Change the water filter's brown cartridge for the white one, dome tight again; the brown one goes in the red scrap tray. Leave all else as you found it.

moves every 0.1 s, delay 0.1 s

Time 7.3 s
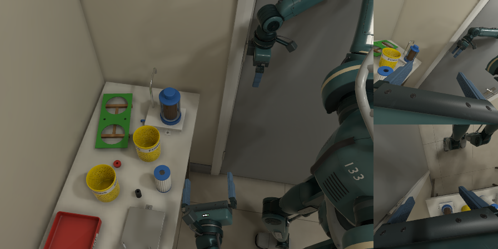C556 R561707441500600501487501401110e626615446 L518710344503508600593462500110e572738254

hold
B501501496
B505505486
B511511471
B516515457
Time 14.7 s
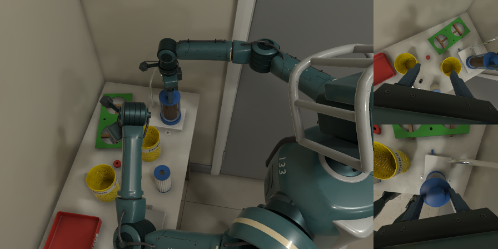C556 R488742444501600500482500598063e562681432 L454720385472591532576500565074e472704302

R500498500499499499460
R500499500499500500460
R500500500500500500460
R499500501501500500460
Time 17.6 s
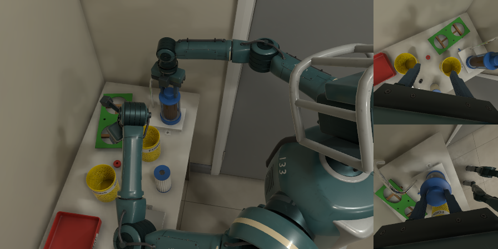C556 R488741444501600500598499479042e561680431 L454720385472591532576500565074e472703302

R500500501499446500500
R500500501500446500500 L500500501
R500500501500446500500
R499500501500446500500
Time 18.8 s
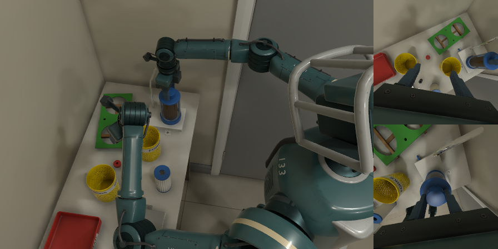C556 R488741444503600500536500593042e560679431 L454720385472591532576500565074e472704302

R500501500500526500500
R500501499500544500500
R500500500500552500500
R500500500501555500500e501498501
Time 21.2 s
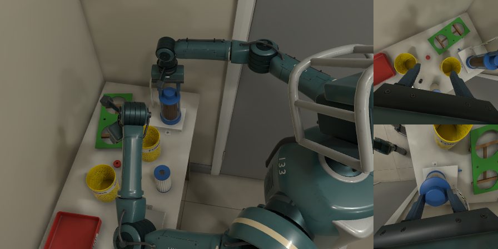C556 R488741444502600500402502518049e560679431 L454720385472591532576500565074e472704302

R500500499499481500460
R499500499499457501490
R499500499499447501490
R500500499499445501490e500497501
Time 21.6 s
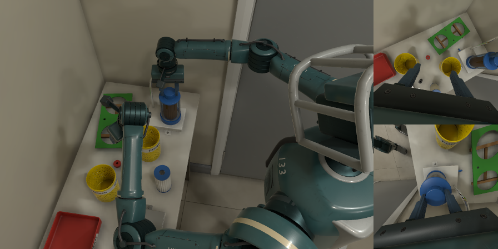C556 R488741444502600499402502481042e560680431 L454720385472591532576500565074e472704302

R500500499499445501500
R500500500499444501500
R500500500498444501500
R500500500498445501500
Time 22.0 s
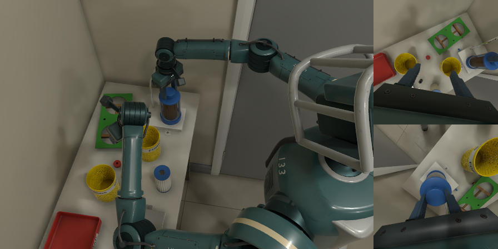C556 R488741444503600500449502414042e560679431 L454720385472591532576500565074e472704302

R501500500498445501500e501498502
R501500500498445501500
R501500500498445500500
R501500501498446500500
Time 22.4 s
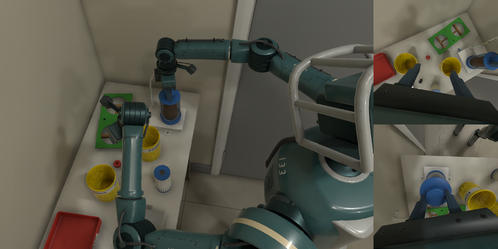C556 R488741444502600500529500404042e561679431 L454720385472591532576500565074e472704302

R501500501498445500500
R501500501499445499500e499497499
R500500501499446499500
R500500502499445499500
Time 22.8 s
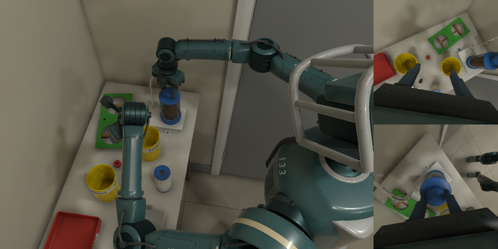C556 R488741444501600500590499457042e561679431 L454720385472591532576500565074e472704302

R500500502499445499500
R500500502500445500500
R500500502500445500500e498498499
R499500502500445500500
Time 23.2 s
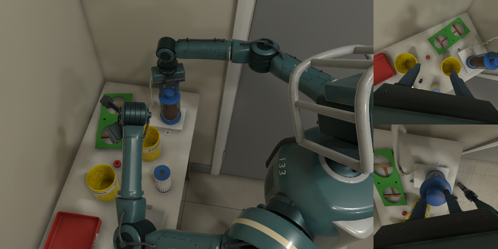C556 R488741444502600499593499538042e561679431 L454720385472591532576500565074e472704302

R499500502500445501500
R499500502500449501500
R499500501499468501500e501497501
R498500501499488501500
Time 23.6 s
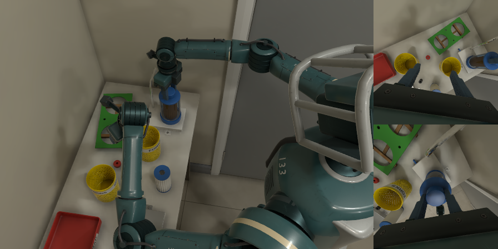C556 R489741444503600500541499591042e561679431 L454720385472591532576500565074e472704302

hold
hold
R498500501499503501512
R498500501499508501500
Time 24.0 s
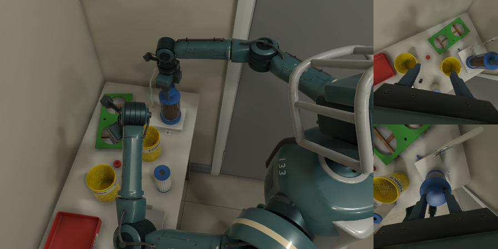C556 R489741444503600500536499593042e561679431 L454720385472591532576500565074e472704302

R499500501500526500500
R500500499500545500500
R500500499500553500500
R500500500500553500500e501498501
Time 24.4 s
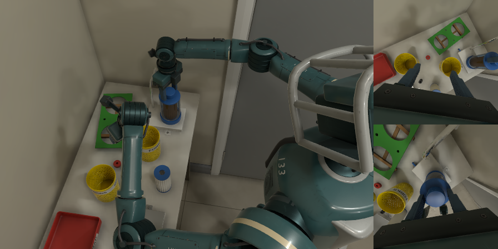C556 R488741444502600499575499566054e561679431 L454720385472591532576500565074e472704302

R500500500501554499500
R500500500501555499500
R500501499500554499500
R500500500500554500500
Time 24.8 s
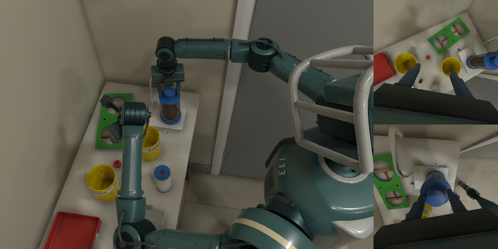C556 R488741444502600499600498490054e560679431 L454720385472591532576500565074e472704302

R500499500501554500500e501498501
R500500500501554499500
R500500500500554499500
R500501500500554500500e501499501
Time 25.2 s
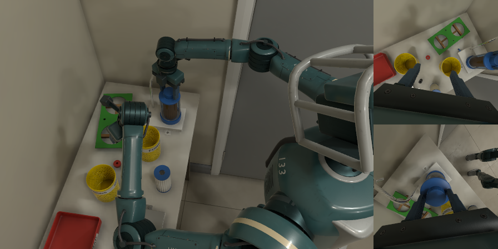C556 R488741444502600499552498415054e560679431 L454720385472591532576500565074e472704302

R500500501501554500500
R500499500501554499500
R500500499500554499500
R500500500500555500500
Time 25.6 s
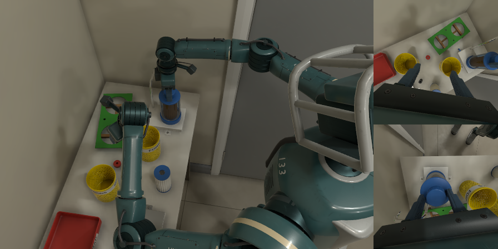C556 R488741444502600499483500401054e560679431 L454720385472591532576500565074e472704302

R500500501501554500500e502497501
R500500500501554499500
R500500499500554499500
R500500500500554500500
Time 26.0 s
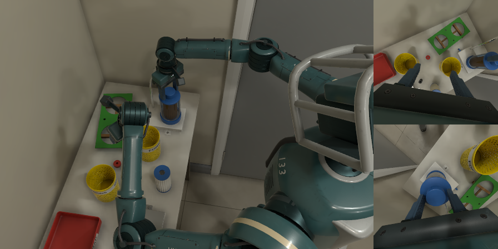C556 R488741444502600499416502445054e560679431 L454720385472591532576500565074e472704302

R500500501501554500500
R500500500501551500460e501498501
R500500499500534500460
R500500500500511500460
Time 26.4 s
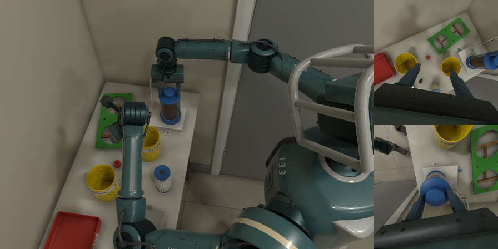C556 R488741444502600500402502518046e561679431 L454720385472591532576500565074e472704302

R499500500500481500460
R499500500499457500490
R500500500499447501490
R500500500499444501490e501498501
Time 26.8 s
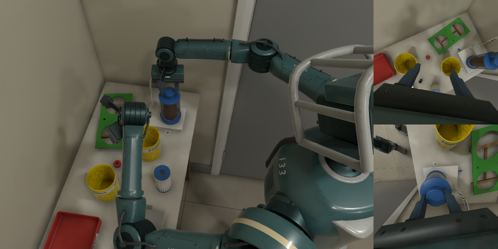C556 R488741444502600499402502481043e561680431 L454720385472591532576500565074e472704302

R500500500499444501500
R500500500499445501500
R500500500499445501500
R500500500499445501500e502498502
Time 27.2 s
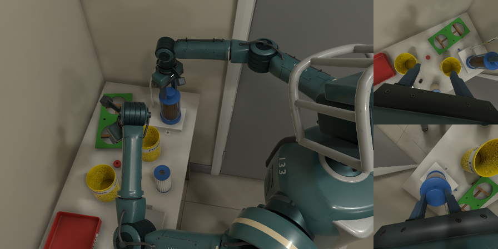C556 R488741444503600500449501414043e560679431 L454720385472591532576500565074e472703302

R500500500498445501500
R500500500498445501500
R500500500498445500500
R500500500498445500500e498499499
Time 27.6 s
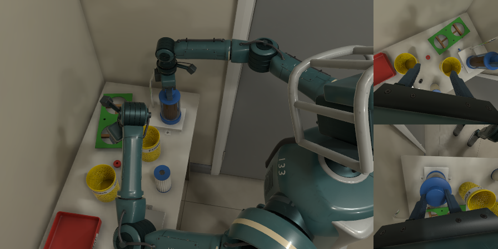C556 R488741444502600501539500408043e561679431 L454720385472591532576500565074e472704302

R500500501498445500500
R500500501498445500500
R500500501498446500500
R500500501499445499500e497498498
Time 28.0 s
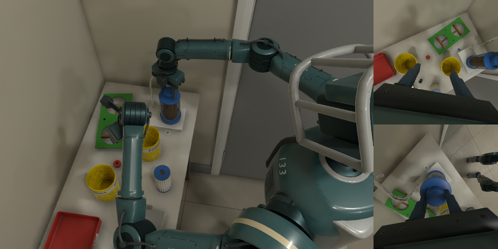C556 R488741444501600500590499457043e561679431 L454720385472591532576500565074e472704302

R500500501499445499500
R500500501499445500500
R500500501500445500500
R499500501500445500500e497497498
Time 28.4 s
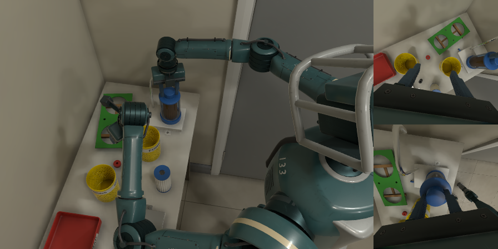C556 R488741444502600499593499538042e561679431 L454720385472591532576500565074e472704302

R499500501500445500500
R499500501500448501500
R499500501499468501500
hold
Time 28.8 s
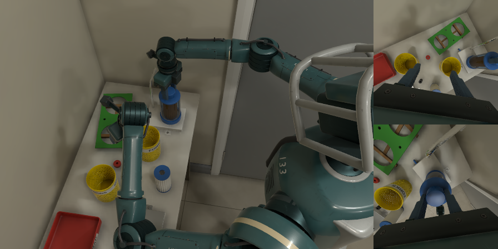C556 R488741444502600500540499592042e561679431 L454720385472591532576500565074e472703302

hold
hold
R499500501499502500512
R499500501500507500500
